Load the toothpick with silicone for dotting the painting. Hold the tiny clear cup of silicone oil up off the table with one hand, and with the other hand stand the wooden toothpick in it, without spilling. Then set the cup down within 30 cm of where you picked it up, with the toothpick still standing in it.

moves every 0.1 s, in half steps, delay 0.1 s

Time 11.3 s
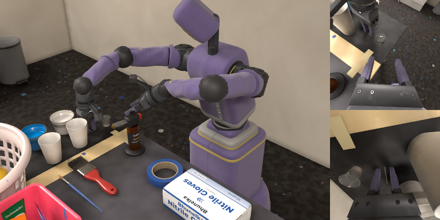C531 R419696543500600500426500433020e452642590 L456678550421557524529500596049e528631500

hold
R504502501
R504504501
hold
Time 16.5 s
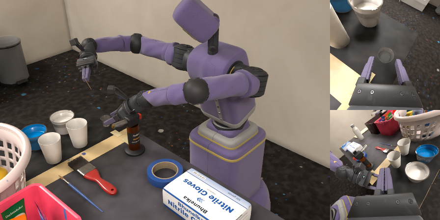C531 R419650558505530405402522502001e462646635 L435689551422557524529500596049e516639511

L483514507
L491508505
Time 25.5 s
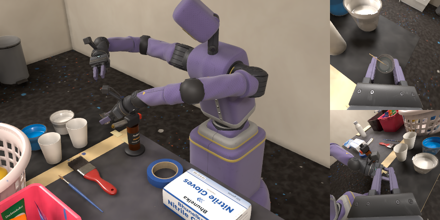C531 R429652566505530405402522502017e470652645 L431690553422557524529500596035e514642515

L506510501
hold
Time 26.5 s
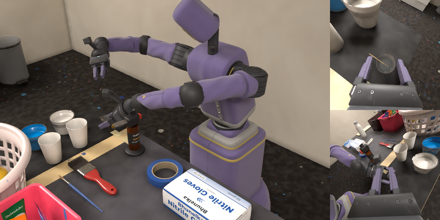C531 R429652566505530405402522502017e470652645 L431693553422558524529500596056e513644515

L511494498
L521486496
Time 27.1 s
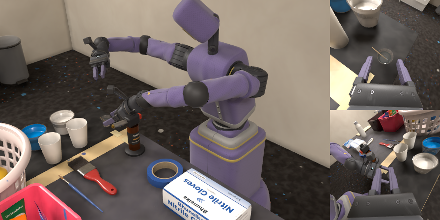C531 R429652566505530405402522502017e470652645 L437688552422557524529500596056e517641509

L554454495
L541464497
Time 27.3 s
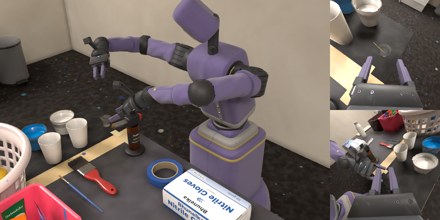C531 R429652566505530405402522502017e470652645 L443683550421557524529500596056e521637505

L525476498
L512488502
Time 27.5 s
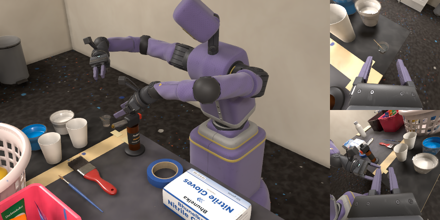C531 R429652566505530405402522502017e470652645 L447679550421557524529500596056e524633503

hold
L504500501
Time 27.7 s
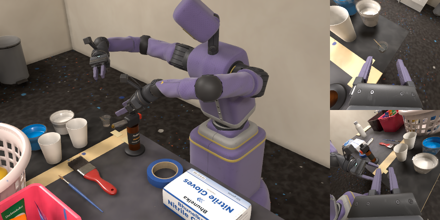C531 R429652566505530405402522502017e470652645 L448677550422557524529500596056e525632503

hold
hold
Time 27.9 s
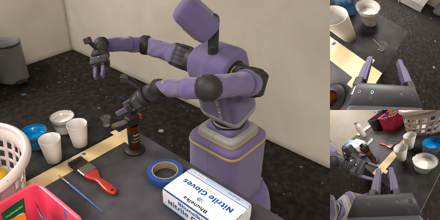C531 R429652566505530405402522502017e470652645 L449677550422557524529500596056e525632503

hold
hold
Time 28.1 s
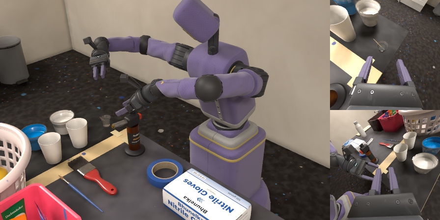C531 R429652566505530405402522502017e470652645 L449678550422557524529500596056e525632502

hold
hold
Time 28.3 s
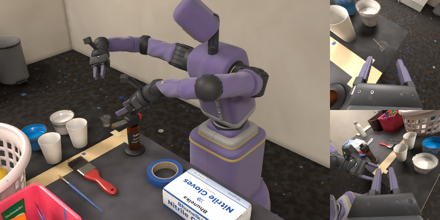C531 R429652566505530405402522502017e470652645 L449678550422557524529500596056e525632502

hold
hold
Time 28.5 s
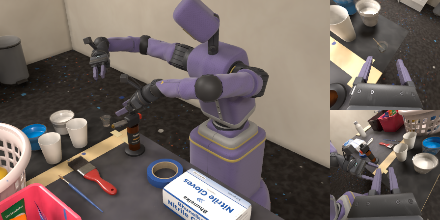C531 R429652566505530405402522502017e470652645 L449678550422557524529500596056e525632502

hold
hold
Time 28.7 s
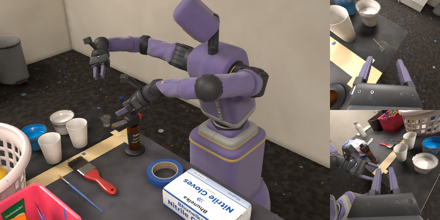C531 R429652566505530405402522502017e470652645 L449678550422557524529500596056e525632503

hold
hold
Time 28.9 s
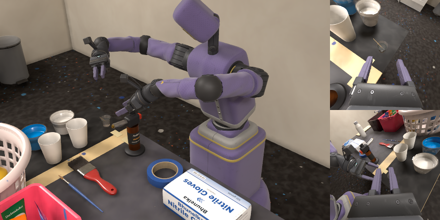C531 R429652566505530405402522502017e470652645 L449678550422557524529500596056e525632503

hold
hold
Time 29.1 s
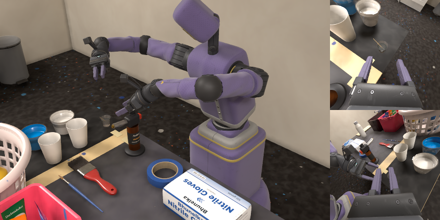C531 R429652566505530405402522502017e470652645 L449678550422557524529500596056e525632503

done
